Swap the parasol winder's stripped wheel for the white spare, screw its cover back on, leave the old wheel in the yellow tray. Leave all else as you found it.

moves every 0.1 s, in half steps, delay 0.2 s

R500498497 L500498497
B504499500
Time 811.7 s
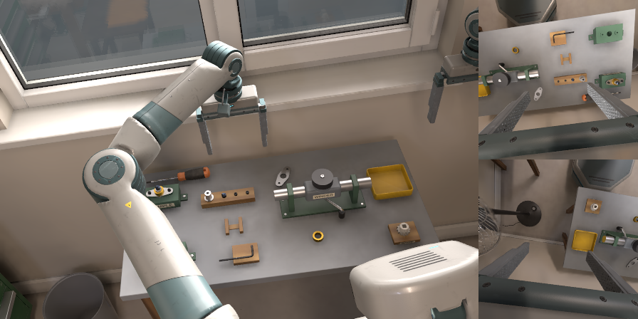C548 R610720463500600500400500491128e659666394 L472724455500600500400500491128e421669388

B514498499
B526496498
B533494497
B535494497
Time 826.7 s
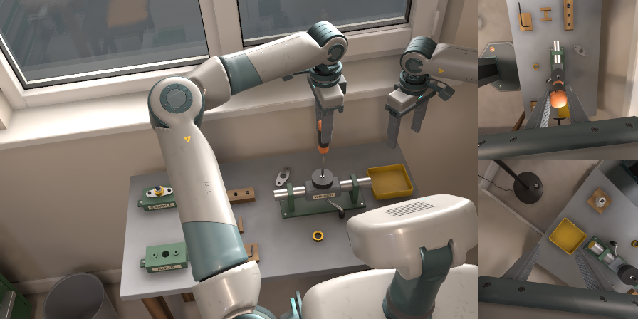C548 R582747473500600500417500444079e651676422 L526718454500600500483500599031e451650412

L501504498500458503500
L500504500500414503500e516478492
L497504500500382500500
L496504502500370500500e518464483
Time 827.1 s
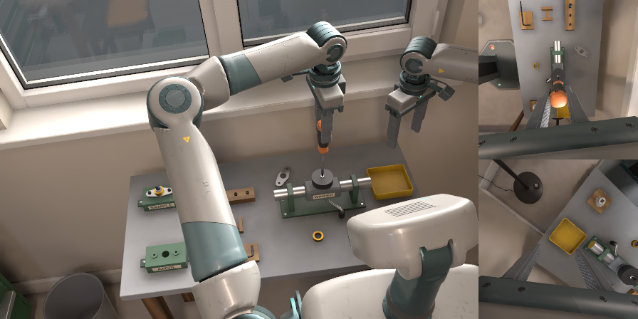C548 R582747473500600500417500444079e651676422 L526718454500600500477500597031e452649412

L494504501500366500500
L496504499500364500500e523462482
L497504498502364501500
L498506499500364503500e530460480
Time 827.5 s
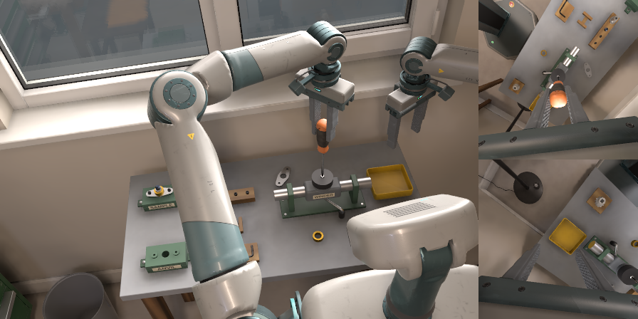C548 R582747473500600500417500444079e650676422 L526718454501600500413501550031e454642408

L498506499500364503500
L494506498500364500500e535458476
L494506498500364500500
L494506498500364500500
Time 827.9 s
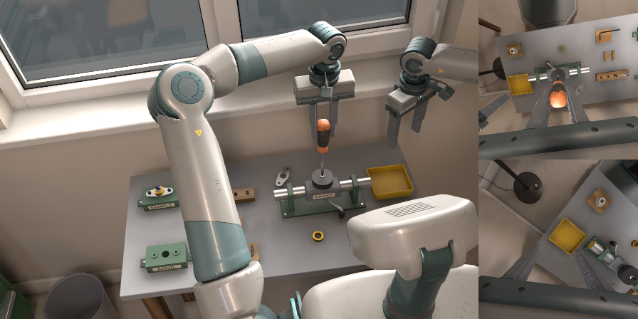C548 R582747473500600500417500444079e650676422 L526718454500600500402500483031e458636405

L500506497500364503500e546460475
L500506497500364503500e553458472
L500506497500364503500
L496506495502372501500e556462472
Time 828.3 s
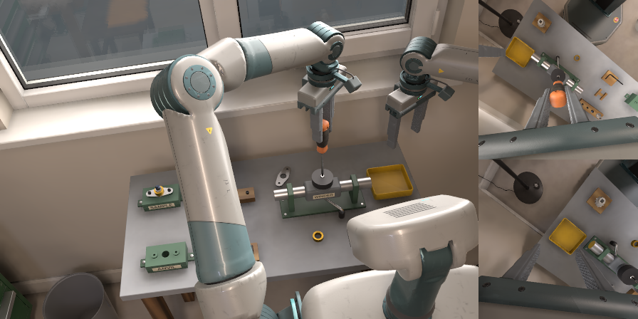C548 R582747473500600500417500444079e650676422 L525718454501600500443500417031e463629400

L498506496502410501500
L497506498502452501500
hold
L496506499500494500500
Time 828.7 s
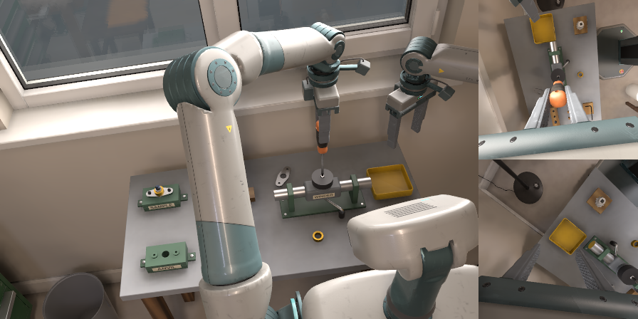C548 R582747473500600500417500444079e650676422 L525718454500600500516500401031e471621394

hold
L496506499
L497500498
L497490498e501506506
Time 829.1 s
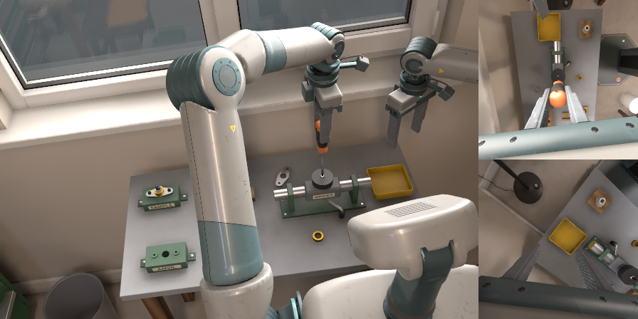C548 R582747473500600500417500444079e650676422 L525718454501600500520500402031e471621394

L500484497500524503500e473526523
L501484498500566503500e436562552
L500490500500604500500e424580563
L495496504500622497500e436578557
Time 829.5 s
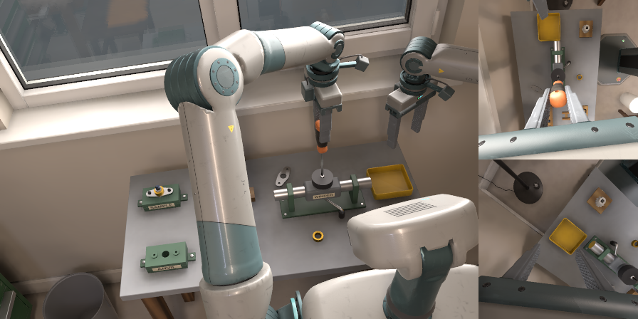C548 R582747473500600500417500444079e650676422 L525717454500600500517500401031e470622394

L495498504500630497500
L501496498500632500500
L502496497500632500500e479548532
L501498498500632500500
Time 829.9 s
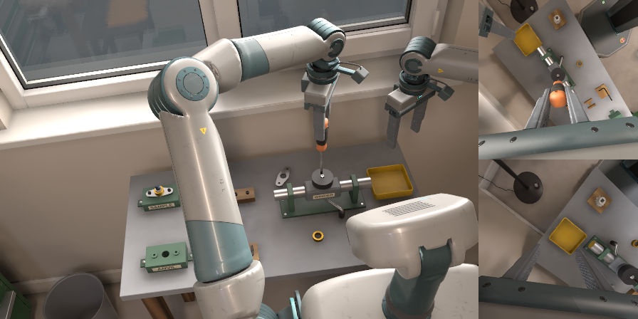C548 R582747473500600500418500443079e651676422 L525716455500600500445500417031e457636404

L501500498500632500500e485546526
L500500497500632500500
L500498497500632500500e489544524
L500498497500632500500
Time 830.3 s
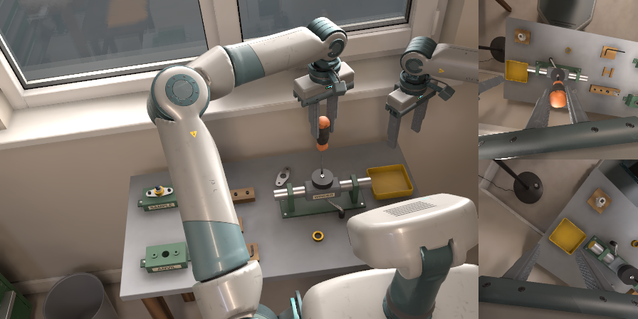C548 R582747473500600500417500444079e651676422 L526716455500600500402500480031e454643409

L500498497500632500500e493540522
L500498497500634500500
L498498496500632500500e496538519
L500498497500630500500e498532516
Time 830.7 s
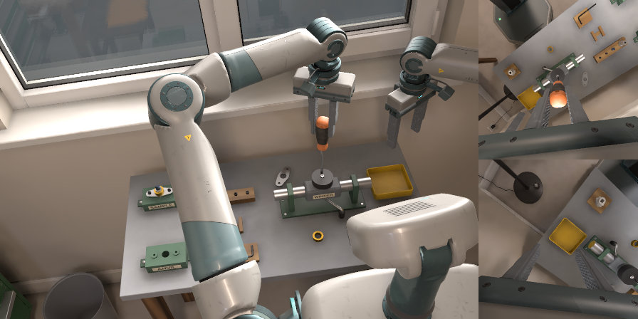C548 R582747473500600500417500443079e651676422 L526716455500600500416500554031e452650412

L498498496500628500500e499524512
L501498496500630500500
L499498494500632500500e499530514
L501498496500632500500
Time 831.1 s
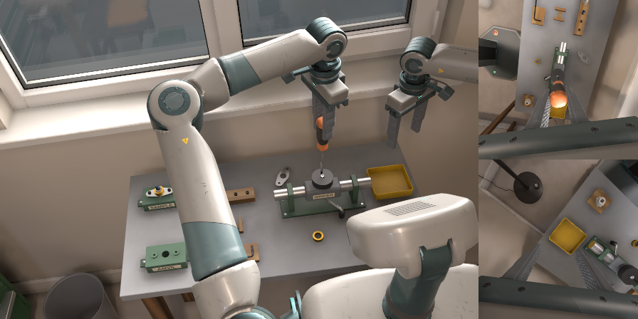C548 R582747473500600500417500444079e651676422 L526716454500600500478500597031e451654414

L498498496500632500500e499532514
L498498496500632500500
L498498496500634500500e498536513
L498498496500634500500
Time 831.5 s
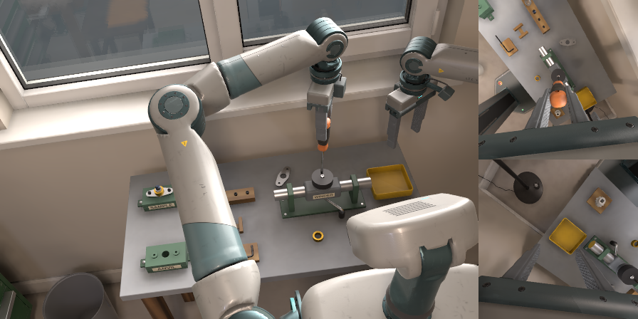C548 R582747473500600500417500444079e651676422 L526716454500600500544500590031e451658416

L498498496500614500500e500528510
L498498496500572500500
hold
hold
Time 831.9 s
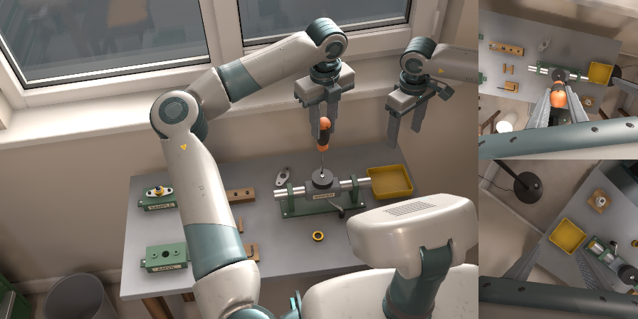C548 R582747473500600500417500444079e651676422 L526716454500600500594500534031e450663418

hold
L498498499
hold
L500500497
L501502498500502500500
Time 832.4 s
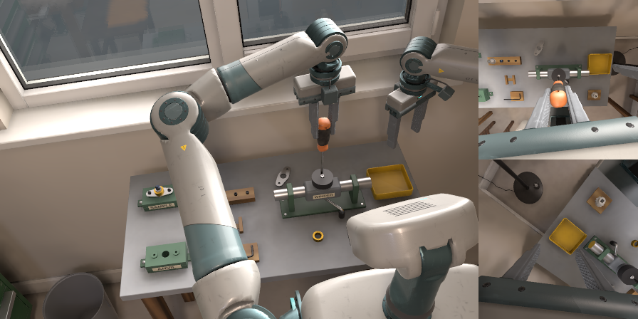C548 R582747473500600500417500444079e651676422 L526716454500600500598500521031e450664418

L501508498
L500512497500496500500
L496512495501460498500
L495506496501418498500e498488496
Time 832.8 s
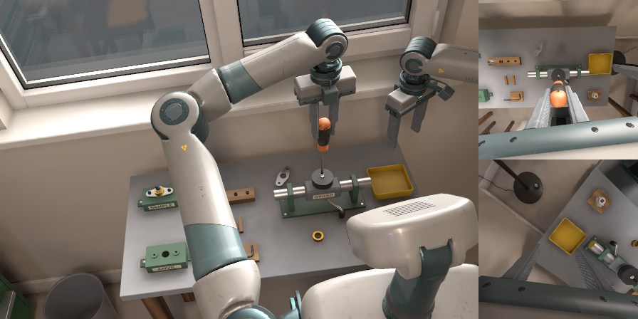C548 R582747473500600500417500444079e651676422 L526717454500600500598501520031e450665419

L500502500502386501500
L501502498502372501500e507470490
L502502501500368503500
L500502500502368501500
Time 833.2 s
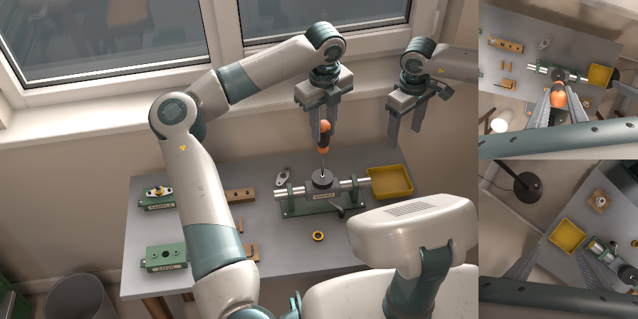C548 R582747473500600500417500444079e651676422 L526718454500600500578500562031e450662417

L496502502500368500500e506472489
L496502502500368500500
L497502500502366501500
L497502498502366501500e510466487
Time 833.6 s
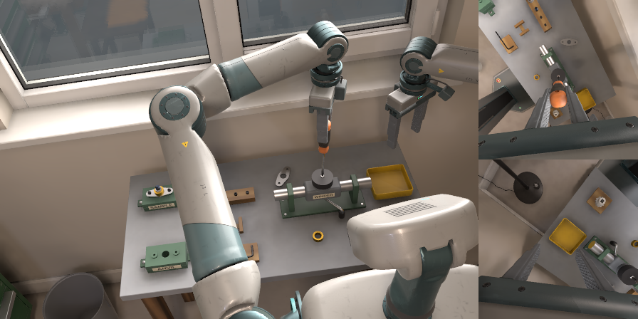C548 R582747473500600500417500444079e651676422 L526718454500600500512500599031e451656415

L497502498502366501500
L497502498502366501500e511464486
L494502501500368500500
L496502499500368500500e516464485
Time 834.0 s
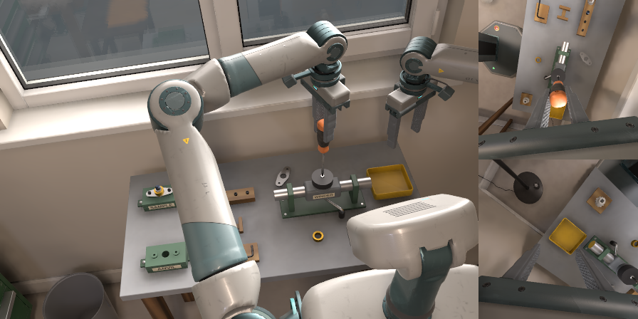C548 R582747473500600500417500444079e651676422 L526718454500600500438500578031e451650412

L496502499500366500500
L498502499500366503500e521460481
L498502499500366503500
L497502500499368502500e524460481
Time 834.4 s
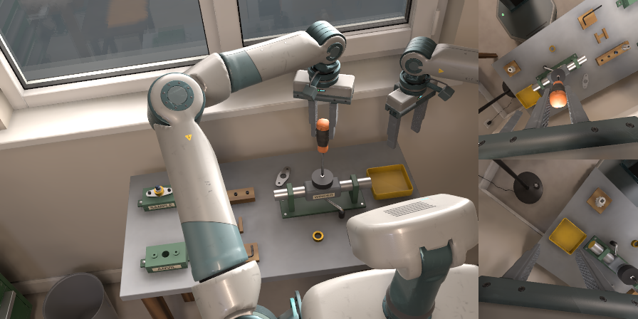C548 R582747473500600500417500444079e650676422 L526718454501600500402501522031e453645410

L498502496502368501500
L498502496502366501500
L496502495502366501500e531460475
L496502499500366500500
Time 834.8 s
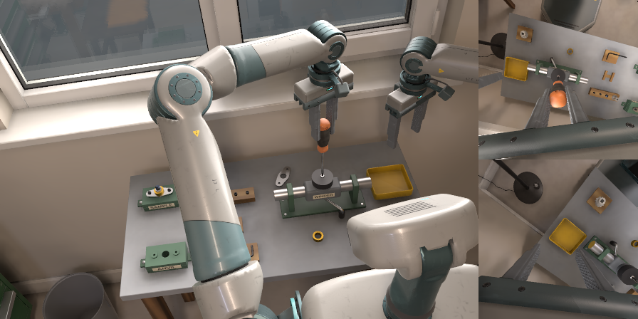C548 R582747473500600500417500444079e650676422 L526718454500600500421500438031e457636405

L497502498500368500500e537458473
L498502496502372501500
L498502496502406501500
L498502496502448501500
